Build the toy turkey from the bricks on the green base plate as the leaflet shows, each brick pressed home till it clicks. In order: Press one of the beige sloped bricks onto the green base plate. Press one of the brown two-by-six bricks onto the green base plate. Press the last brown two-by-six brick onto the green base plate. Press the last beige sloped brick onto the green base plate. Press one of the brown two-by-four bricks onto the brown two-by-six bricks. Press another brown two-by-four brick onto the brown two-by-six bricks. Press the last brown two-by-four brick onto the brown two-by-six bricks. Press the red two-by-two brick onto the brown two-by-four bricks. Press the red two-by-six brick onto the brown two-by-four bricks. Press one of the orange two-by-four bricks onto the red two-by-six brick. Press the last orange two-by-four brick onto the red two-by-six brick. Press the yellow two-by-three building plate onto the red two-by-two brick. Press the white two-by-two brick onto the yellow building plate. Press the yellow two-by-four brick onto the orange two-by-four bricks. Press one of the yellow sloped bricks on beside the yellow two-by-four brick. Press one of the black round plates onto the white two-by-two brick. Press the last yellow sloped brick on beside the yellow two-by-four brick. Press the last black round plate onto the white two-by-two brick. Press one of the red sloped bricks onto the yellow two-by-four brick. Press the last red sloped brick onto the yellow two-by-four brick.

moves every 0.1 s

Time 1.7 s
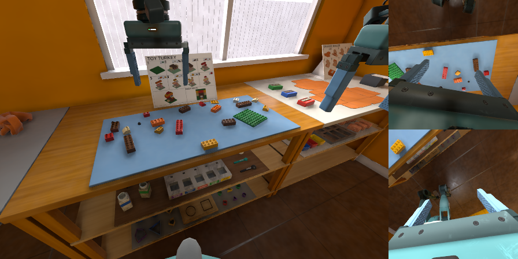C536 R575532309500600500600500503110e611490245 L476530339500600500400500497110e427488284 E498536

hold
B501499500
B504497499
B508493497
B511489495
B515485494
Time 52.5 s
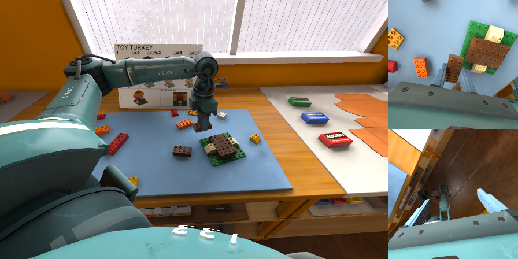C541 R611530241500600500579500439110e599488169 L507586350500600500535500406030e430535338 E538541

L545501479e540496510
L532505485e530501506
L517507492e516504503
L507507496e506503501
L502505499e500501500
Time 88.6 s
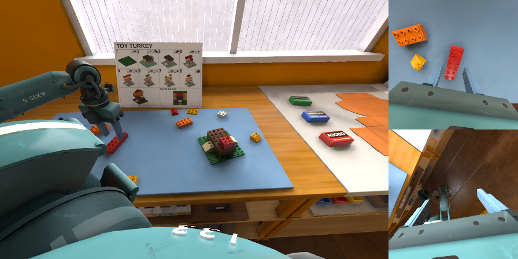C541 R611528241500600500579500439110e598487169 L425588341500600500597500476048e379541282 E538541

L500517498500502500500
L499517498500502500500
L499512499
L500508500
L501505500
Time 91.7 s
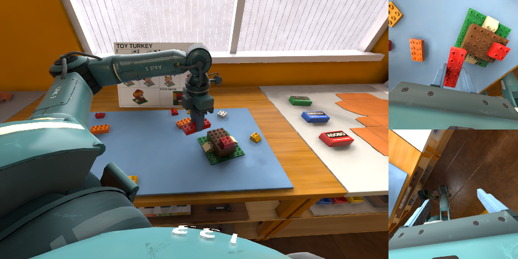C541 R611528241500600500579500439110e598487169 L499579344499600500547500412030e428533337 E538541

L547501502501511499500
L533505502501505499500
L517508501
L506507501
hold
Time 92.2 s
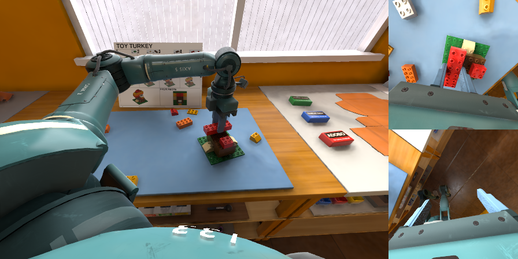C541 R611528241500600500579500439110e598487169 L517581344500600500534500406030e442534341 E538541

hold
hold
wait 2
L500503501
L500505501
L499505501
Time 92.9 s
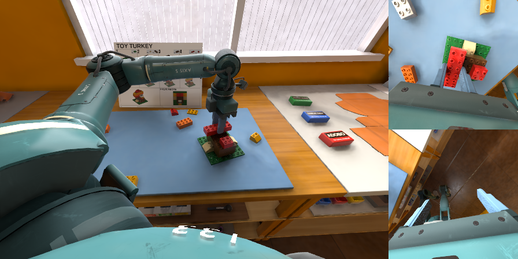C541 R611529241500600500579500439110e598487169 L517582345500600500535500406030e442534341 E538541

L499503500
L499502498
L499502497
L499509499
L500516500
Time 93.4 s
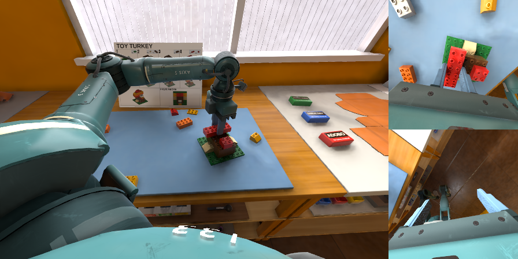C541 R611529241500600500579500439110e598487169 L517584344500600501535501406030e441535341 E538541

L500517500
L500513500
L500507500
L500502500
L500500500
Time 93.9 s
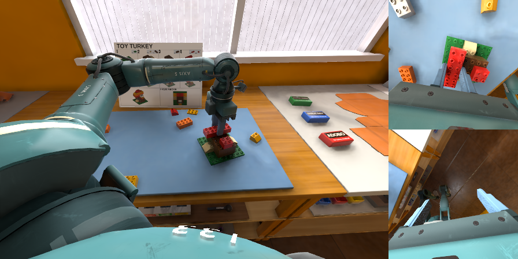C541 R611529241500600500579500439110e598487169 L517584344501600501535501406030e442535341 E538541

hold
hold
L500500500499500501518
hold
hold
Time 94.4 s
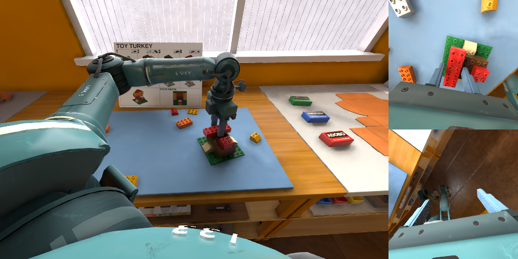C541 R611528241500600500579500439110e598487169 L517584344500600500535500406046e442535341 E538541

hold
hold
hold
L500494500
L500484500
L495479501
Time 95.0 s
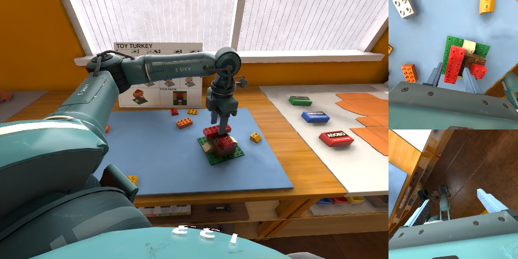C541 R611528241500600500579500439110e598487169 L517580344500600500535500406048e442534341 E538541

L485483502
L469491504500501500500e469495493
L451497506
L439500508500502500500
L434502509500502500500
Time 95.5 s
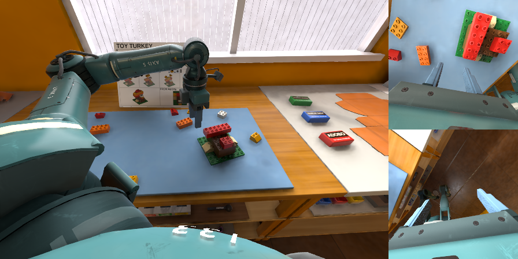C541 R611528241500600500579500439110e598487169 L494576347500600500532500405048e424533335 E538541

L433503509500503500500
L434503509499503500500
L434503509499503501500
L433504508500503501500
L434503508
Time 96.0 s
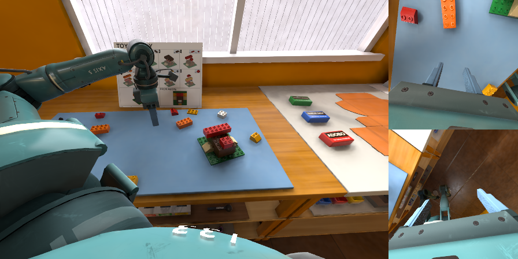C541 R611528241500600500579500439110e598487169 L461578352500600500528500404048e396537316 E538541

L434503509500502501500
L434503509500503501500e475506462
L434503509500503500500e481507464
L433503509500503500500e485507468
L434504509500503501500
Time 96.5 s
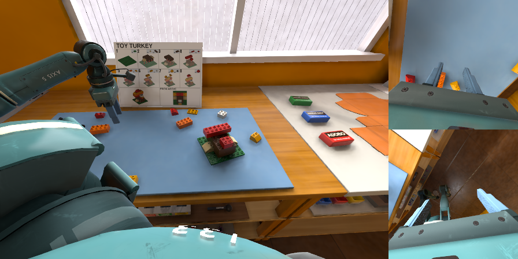C541 R611528241500600500579500439110e598487169 L422580357501600500523500403048e383540295 E538541

L440508508
L450512507500501501500
L466515504
L483516502
L495512501
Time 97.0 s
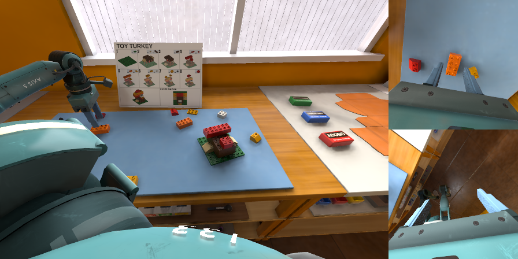C541 R611529241500600500579500439110e598487169 L403586359500600500521500402048e381540288 E538541

L500506501
hold
hold
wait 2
L501507499500501500500e500504499
L502514498
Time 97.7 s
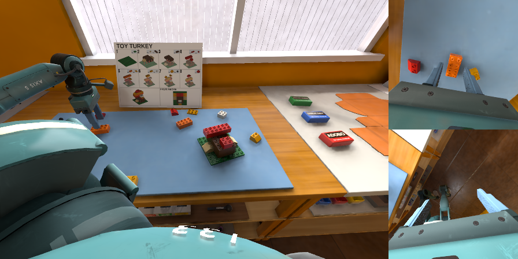C541 R611529241500600500579500439110e598487169 L403589359500600500521500402048e380540288 E538541

L501516498500501500500
L500515499
L500511500
L500507500
L500503500
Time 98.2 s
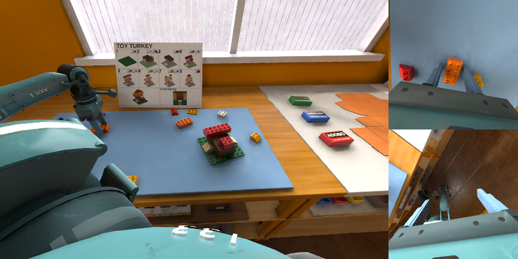C541 R611528241500600500579500439110e598487169 L404596359500600500520500402048e380540287 E538541

hold
hold
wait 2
L500500500500500500460
L500500500500500500460
L500500500500500500460
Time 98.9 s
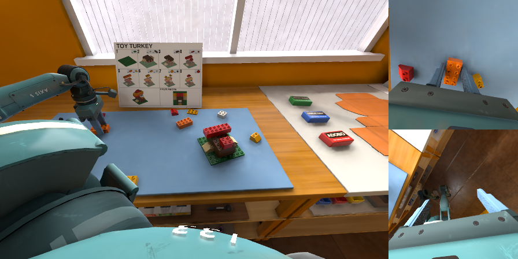C541 R611529241500600500579500439110e598487169 L404596359500600500520500402035e380540287 E538541

L500500500500500500465
hold
hold
L500494500
L500483500
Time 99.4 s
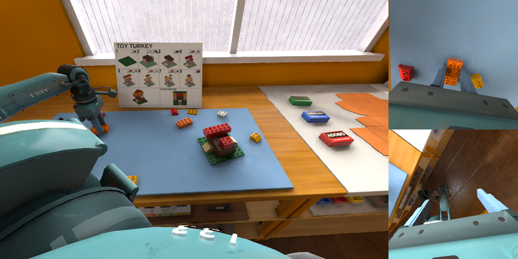C541 R611529241500600500579500439110e598487169 L404595359500600500520500402030e380540287 E538541

L503476500
L510475499
L525478496e503503508
L544483493500499500500
L558489492500498500500
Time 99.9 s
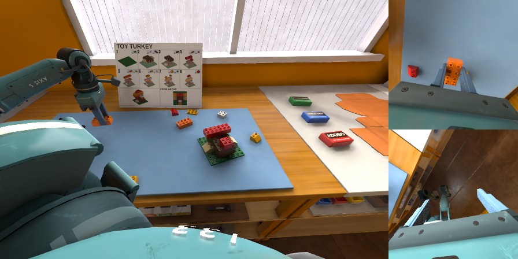C541 R611529241500600500579500439110e598487169 L414583357500600501521501402030e381541290 E538541

L563493490499497500500
L564493490500497499500
L563493490500497499500
L564494490500497499500
L564494491500497500500
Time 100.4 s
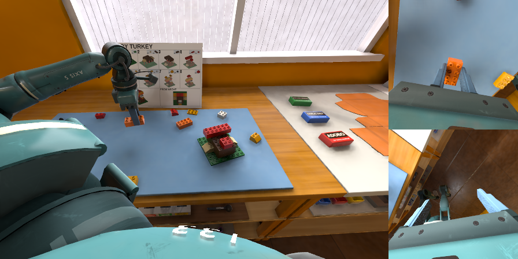C541 R611529241500600500579500439110e598487169 L445580352500600500525500403030e389538306 E538541

L564494491500497499500
L564494490500497499500
L564494490500497499500
L563494490500497500500e547490536
L563494491500497500500
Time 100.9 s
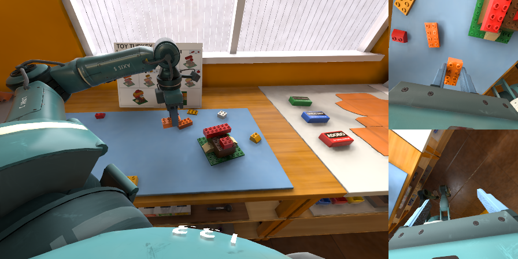C541 R611529241500600500579500439110e598487169 L482576346499600500531500405030e411534328 E538541

L563493491500497499500
L557496491499498499500
L548499492
L534503495
L519507497
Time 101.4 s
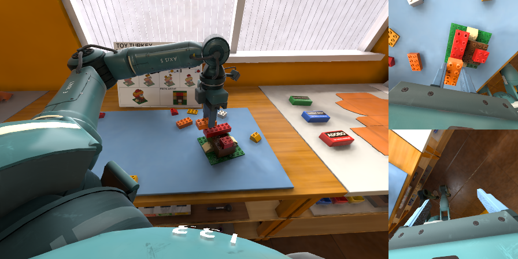C541 R611528241500600500579500439110e598487169 L510574342499600500534500406030e435530339 E538541

L507507499
hold
L500501500
hold
hold
hold
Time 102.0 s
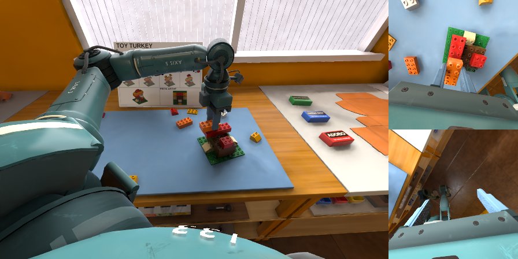C541 R611528241500600500579500439110e598487169 L512576342500600500534500406030e437531340 E538541

Re502496499 L499503501500499500500
L499506502
L499506501
L500505500
L502502499
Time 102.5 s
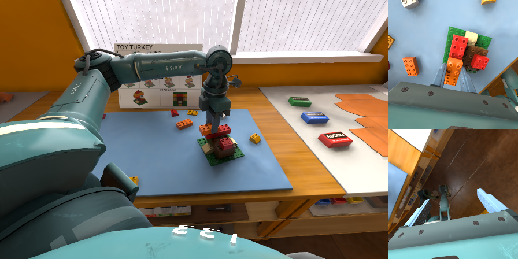C541 R611530241500600500579500439110e599488169 L512580342500600500535500406030e437533340 E538541

L502502499
L501508499
L500514500
L500514500500500500500
L500511500
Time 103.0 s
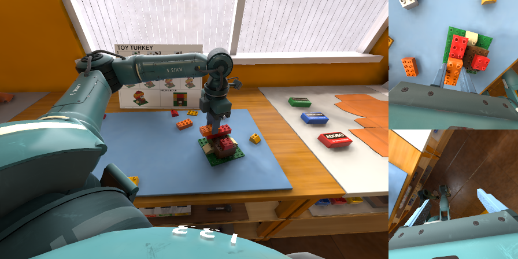C541 R611530242500600500579500439110e599488169 L512581343500600500535500406030e437533340 E538541

L500506500
L500501500
L500500500
hold
hold
hold
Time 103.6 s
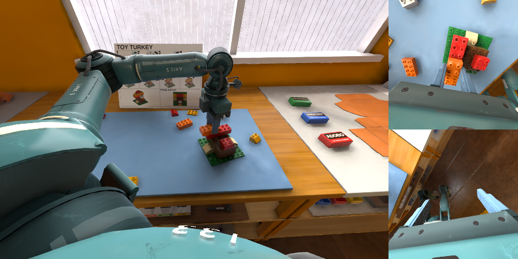C541 R611530241500600500579500439110e599488169 L512581342500600500535500406030e437533340 E538541

L500500500500500500518
hold
hold
hold
hold
hold
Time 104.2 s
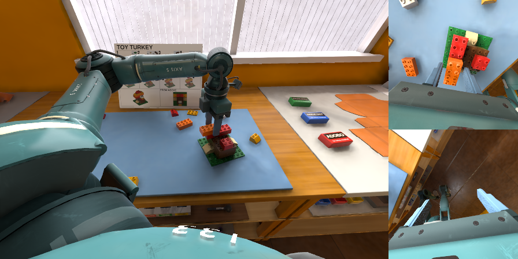C541 R611530241500600500579500439110e599488169 L512581342500600500535500406048e437533340 E538541

L500494500
L500483500
L499477501
L495479504
L486486513500498500500
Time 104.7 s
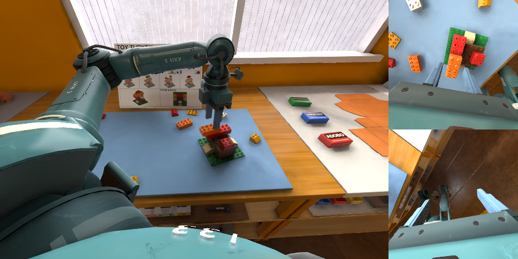C541 R611530241500600500579500439110e599488169 L511573343500600500535500406048e437530340 E538541

L473496525500495500500
L463505534500492500500
L457511538500490500500
L459515536500490500500
L464519531500491501500
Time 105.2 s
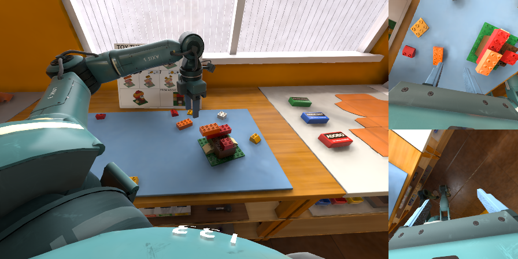C541 R611530241500600500579500439110e599488169 L494575358500600500546500411048e422533335 E538541

L473523524500493501500
L482526516501496500500
L490524508501498500500
L496519503e498501498
L500512501
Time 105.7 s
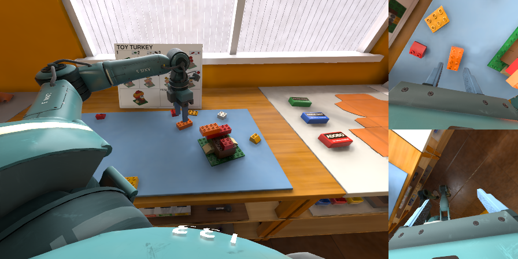C541 R611530241500600500579500439110e599488169 L484588367500600500554500416048e417537332 E538541

L501505500
hold
hold
hold
hold
L501507500500501500500
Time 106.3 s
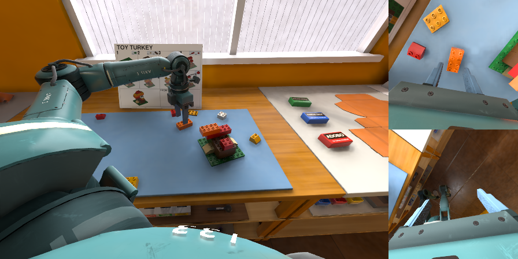C541 R611530241500600500579500439110e599488169 L484589367500600500554500416048e417537332 E538541

L502513499
L502516499
L501515500
L500512500
L500507500
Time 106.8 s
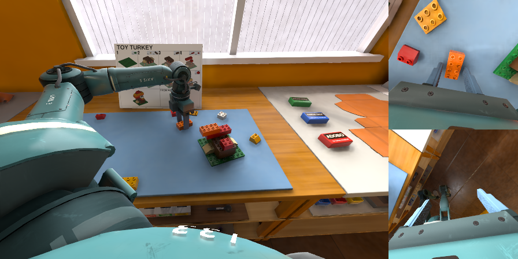C541 R611530241500600500579500439110e599488169 L485597367500600500553500415048e418539333 E538541

hold
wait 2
L500500500500500500460
L500500500500500500460
L500500500500500500460
L500500500500500500460
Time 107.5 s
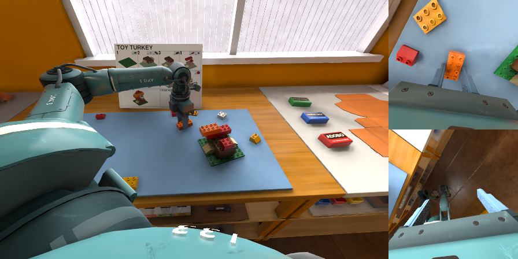C541 R611530241500600500579500439110e599488169 L485597367500600500554500416031e417539333 E538541

hold
hold
L500494500
L500483500
L501474500
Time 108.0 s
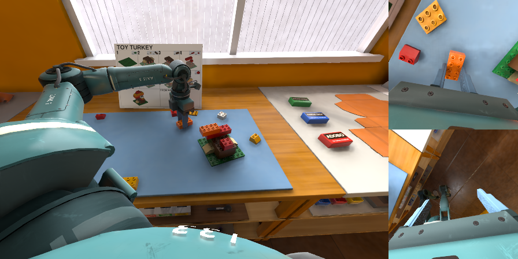C541 R611530241500600500579500439110e599488169 L485594367500600500553500416030e417538332 E538541

L504469498
L512470494499501500500
L523471488500503500500
L535475483500506500500
L544478478500508500500e534488513
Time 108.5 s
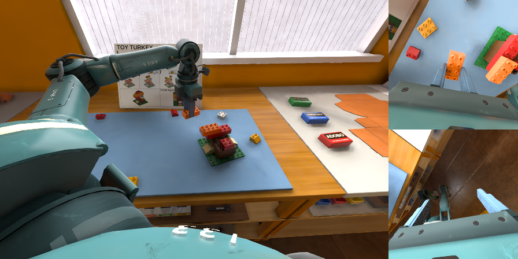C541 R611530241500600500579500439110e599488169 L494578362500600500550500413030e424534336 E538541

L549481475500508501500e540488513
L550482475500508500500e543488511
L547487476499508500500
L541494479500507499500
L531504484500504499500
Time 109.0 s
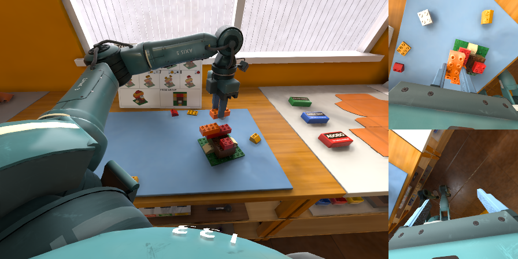C541 R611530241500600500579500439110e598487169 L517570351499600500537500407030e445529341 E538541

L520514490500502500500
L511518495500501500500
L504516498
L500511499
L500505500
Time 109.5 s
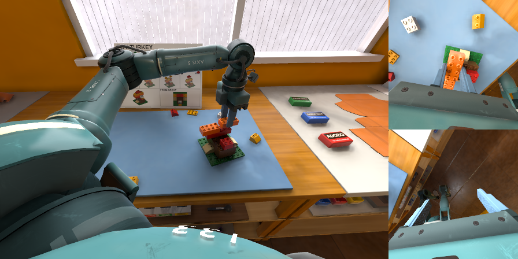C541 R611530241500600500579500439110e599487169 L525577347500600500535500406030e450531342 E538541

hold
hold
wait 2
L496503500
L494505499
L495506499
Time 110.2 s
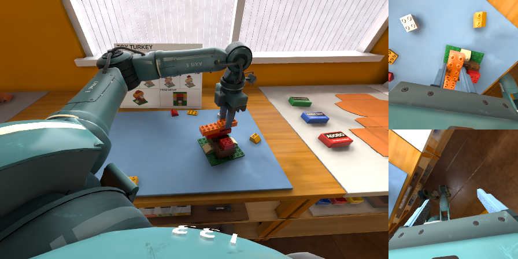C541 R611530241500600500579500439110e598487169 L524579347500600500535500406030e449532342 E538541

L498504499
L499502498
L499502497
L499508499
L500514500
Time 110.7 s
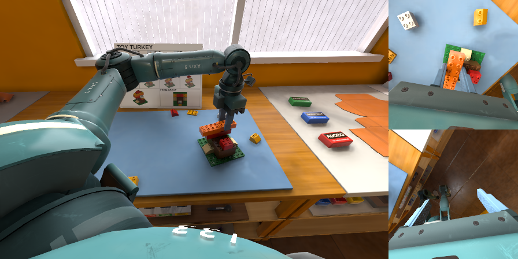C541 R611530241500600500579500439110e599487169 L523580346500600501535501406030e448533342 E538541

L500515500499500500500
L500511500
L500506500
L499502500
L500500500
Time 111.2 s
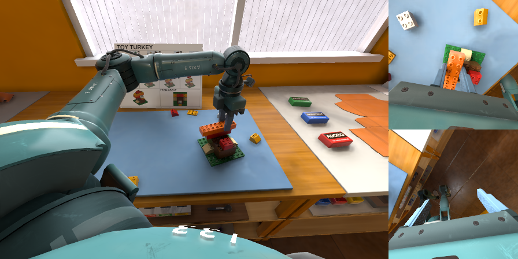C541 R611530241500600500579500439110e599488169 L523581346500600501535500406030e448533342 E538541

hold
hold
hold
L500500500500500500513
L500499500
L500489500
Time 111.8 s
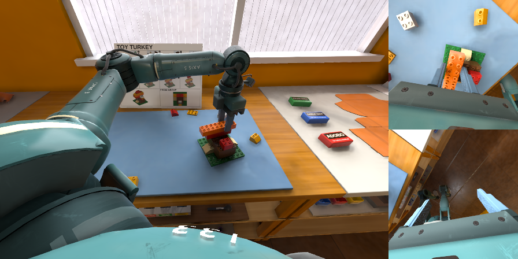C541 R611529241500600500579500439110e599487169 L523581346500600501534500406041e448533341 E538541

L499479501
L497476505
L493482513499502501500
L483493529499508501500
L474504544500515500500e482501498
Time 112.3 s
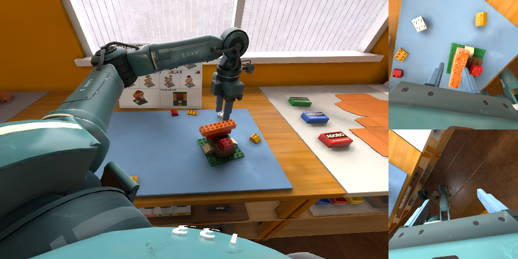C541 R611530241500600500579500439110e598487169 L519572352500600500530500404043e446530341 E538541

L469511552500520500500
L468514554500523500500
L468517555501525500500
L468519554501524500500
L472521547501519500500
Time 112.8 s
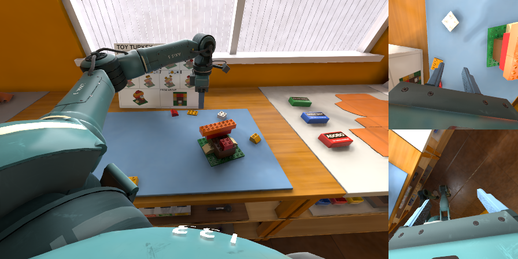C541 R611530241500600500579500439110e599487169 L502579381500600500489500401043e439533340 E538541

L479522537500513500500
L489521521501507500500
L497517508
L499510501
hold
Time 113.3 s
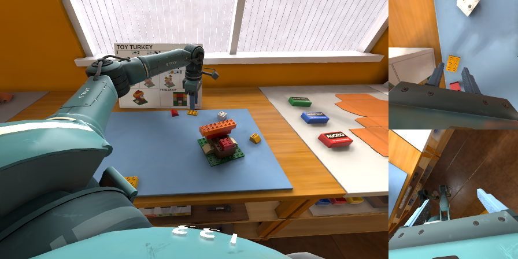C541 R611530241500600500579500439110e599487169 L496589391500600500477500403043e440537341 E538541

hold
L501500500
hold
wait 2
L495502501499500500505
L491505502
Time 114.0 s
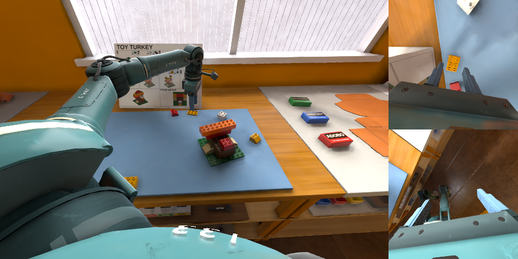C541 R611530241500600500579500439110e598487169 L495589392500600500477500403048e440537341 E538541

L491508502500501500500
L495511502
L498516501
L499519501
L499516500
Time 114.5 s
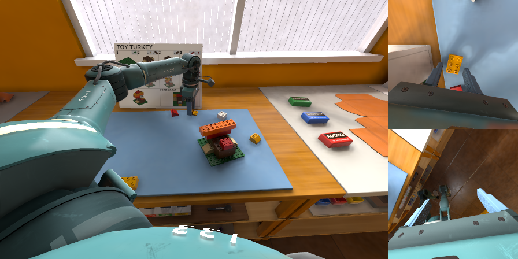C541 R611530241500600500579500439110e599487169 L493597392500600500476500403048e438540340 E538541

L500508500
hold
L500501500
hold
L500500500
